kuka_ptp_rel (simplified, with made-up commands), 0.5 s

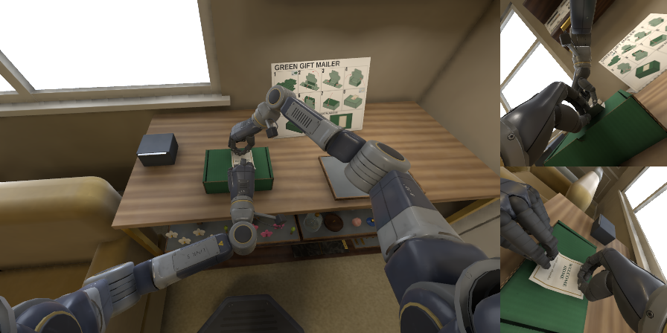R joints 11 75 -72 42 100 -71 -63, 609 -2 84, 0 2 -100, 7 100 2, 0, tips 17 43 120, 22 54 121, 6 57 121, -10 40 60, -21 40 55. L joints 27 27 -96 94 -67 -71 83, 519 -8 96, 83 7 -55, -55 9 -83, 0, tips 15 -38 124, 23 -53 125, 6 -51 125, -10 -43 56, -22 -42 51. Torso joints 521. Base. Head -3 50. Camera 109 -4 598, 64 -3 -77, -5 -100 0

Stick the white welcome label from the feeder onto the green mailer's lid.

R: PTP_REL {A1 0.07, A2 -0.09, A3 -0.07, A4 0.21, A5 -0.07, A6 0.12, A7 0.09}
R: GRIP(18.5)
R: SET_thumb({thumb_x -0.7, thumb_y -8.9, thumb_z 2.7})
R: SET_index({index_x -0.1, index_y 5.2, index_z 0.6})
R: SET_middle({middle_x 0.8, middle_y 4.7, middle_z 1.8})
R: SET_ring({ring_x 0.1, ring_y 2.1, ring_z -0.1})
R: SET_little({little_x -0.3, little_y 1.0, little_z -0.6})
L: PTP_REL {A1 0.59, A2 0.03, A3 -1.15, A4 1.17, A5 0.10, A6 -0.92, A7 -0.58}
L: GRIP(19.0)
L: SET_thumb({thumb_x 0.1, thumb_y 10.1, thumb_z 0.5})
L: SET_index({index_x -0.1, index_y -6.0, index_z 0.9})
L: SET_middle({middle_x 0.1, middle_y -10.1, middle_z 1.0})
L: SET_ring({ring_x 0.4, ring_y 1.6, ring_z 8.0})
L: SET_little({little_x 0.8, little_y 2.5, little_z 6.5})
SET_torso({t1 1.0})
